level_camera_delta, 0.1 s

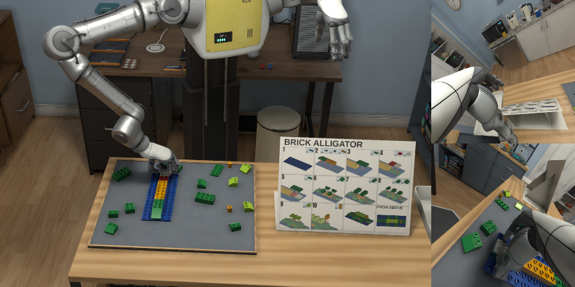R -175 1191 1477, 3 100 8, 100 -3 -6, 21, tips 16 25 122, 17 77 124, 7 47 79, -10 44 70. L 325 670 1412, 0 100 0, -36 0 93, 104, tips 9 10 133, 25 -112 135, 6 -113 135, -11 -113 131. Base. Camera 1222, 0 58 81, 100 -1 0

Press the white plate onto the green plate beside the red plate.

R501494500496500502500t500500500i500500500m500500500r500499501 L500500500500500500500 B500500500
